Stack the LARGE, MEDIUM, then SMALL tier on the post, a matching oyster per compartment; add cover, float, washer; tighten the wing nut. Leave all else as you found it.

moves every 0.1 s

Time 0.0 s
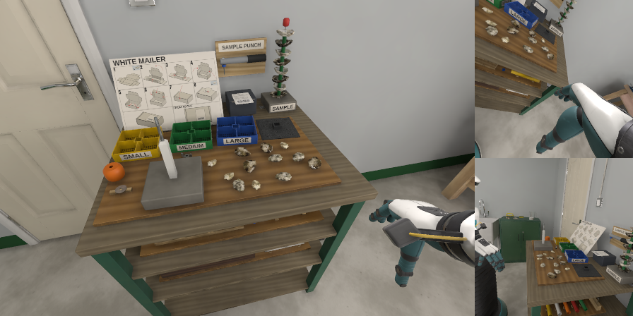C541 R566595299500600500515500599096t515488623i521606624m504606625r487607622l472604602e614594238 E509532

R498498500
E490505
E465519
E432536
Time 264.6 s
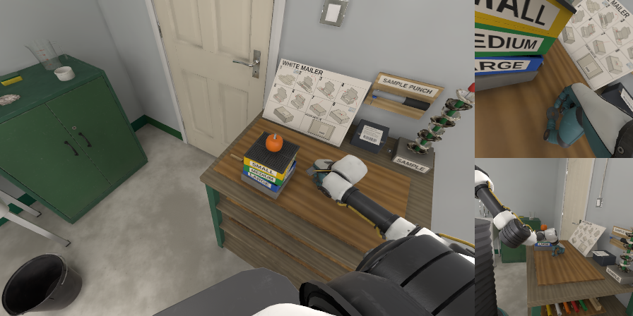C549 R576671370500600498499502600014t517525607i517565608m506544574r490540566l479539560e599605271 E476549

Rt500503499i501497499m500500497r500500497l500500497
Rt500504499i501496499
R499500500m500500497r500500497l501500497
Rm500500497r500500497l501501498
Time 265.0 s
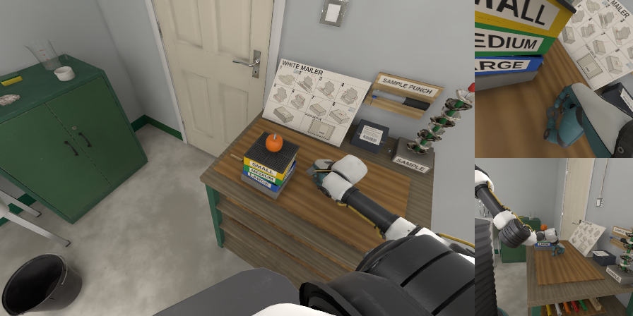C549 R576671370500600498499502600013t518526607i518565608m506544571r490540563l479539556e599605271 E476549

R499500500m500500497l501501498
Rm500500497r500500497l500500498
Rm500500497l500500498
hold
Rm500500497r500501498l500501498
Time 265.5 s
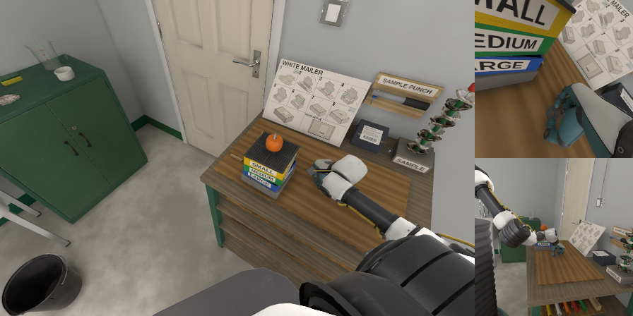C549 R576671370500600498499502600013t518526607i518566608m506544566r490540559l479540553e599605271 E476549

hold
hold
R499498500m500501499r499501499
R499496500
R499493500
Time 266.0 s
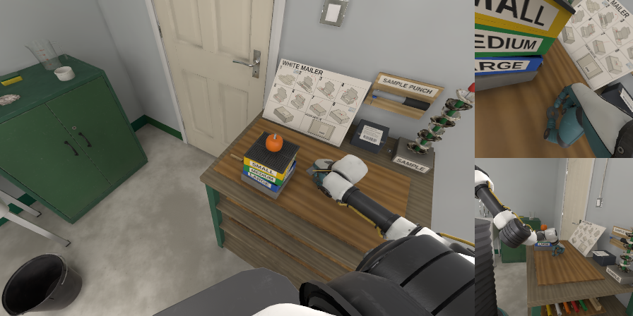C549 R576671370500600498499502600014t518526607i518566608m506545564r490542558l479541552e599605271 E476549

R499491500
R499490500
R499491499
R499493500
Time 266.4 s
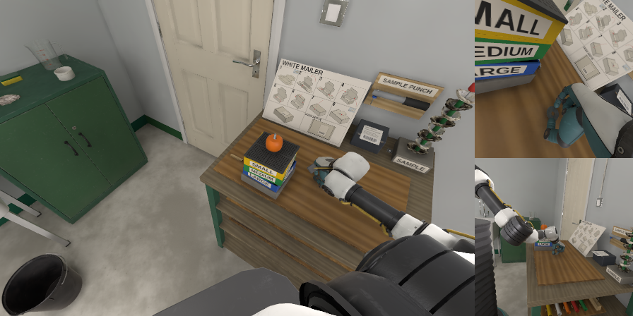C549 R576668370500600498499502600014t518526607i518566608m506545564r490542558l479541552e602602271 E476549

hold
R499498500
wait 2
R494487501
R489473503498500499500
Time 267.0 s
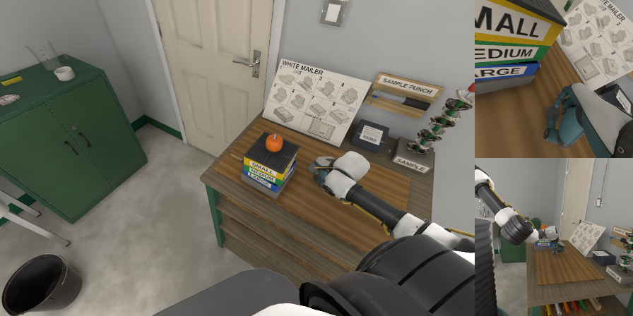C549 R576667370500600498499502600014t518526607i518566608m506545564r490542558l479541552e602601272 E476549

R483457507495500499500
R479447509491500500500
R476442510487500500500
R475439510486500500500
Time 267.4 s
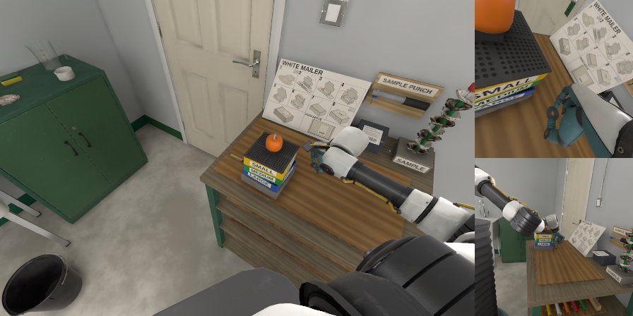C549 R570652373500600491499509600014t518526607i518566608m506545564r490542558l479541552e605592281 E476549

R474439509487498500500
R474439508491496500500
R473440507496494499500
R471441506502493499500
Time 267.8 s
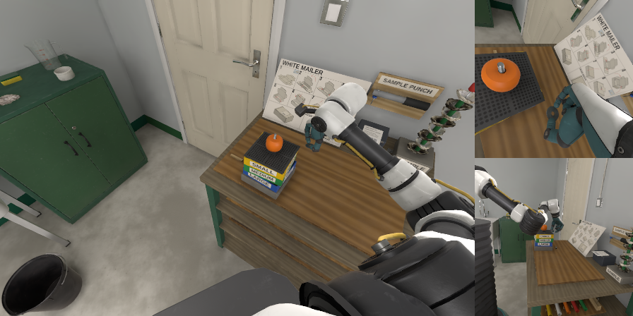C549 R560626376501597476495524597014t518526607i518566608m506545564r490542558l479541552e596596294 E476549

R469447504507493500500
R467454502510493501500
R464467500511494501500
R462478499510495501500
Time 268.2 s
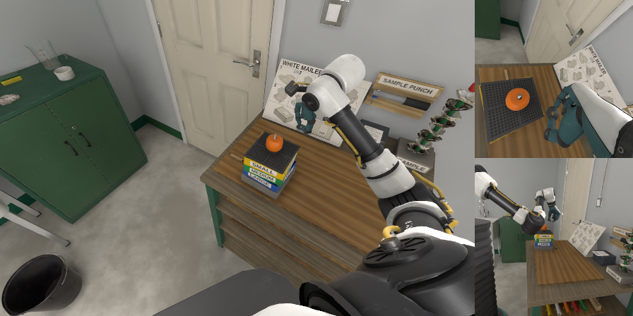C549 R550610377502599486487514598014t518526607i518566608m506545564r490542558l479541552e586600301 E476549

R462494497508497501500
R464505495507499501500
R467515494505500501500
R472518494503500501500
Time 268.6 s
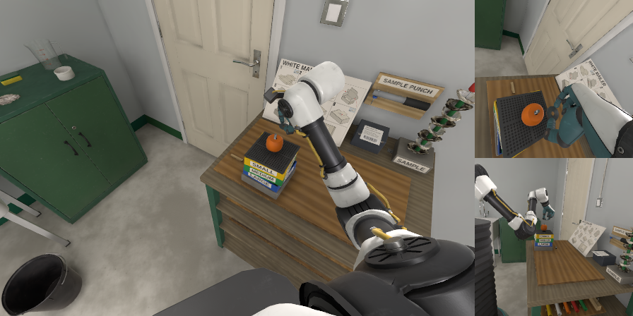C549 R536609377501600497484503599014t518526607i518566608m506545564r490542558l479541552e567613301 E476549

R483513496
R492505497
hold
R500499499
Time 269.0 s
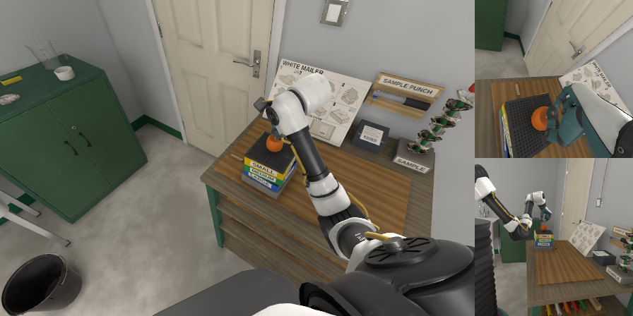C549 R530613376500600498483502599014t518526607i518566608m506545564r490542558l479541552e560618299 E476549

hold
hold
hold
R499499498
R499501498501500499500
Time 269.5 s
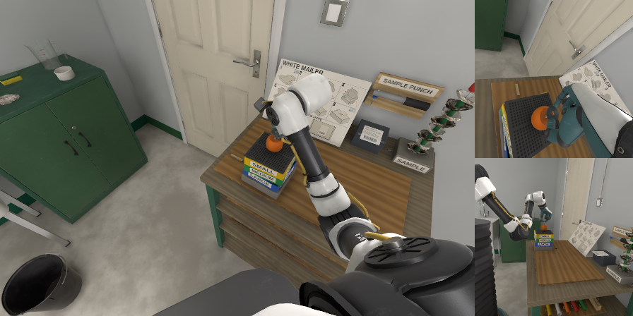C549 R530613376500600498483502599014t518526607i518566608m506545564r490542558l479541552e560618299 E476549

R499503498
R499504498501500500500
R499504498
R499504498
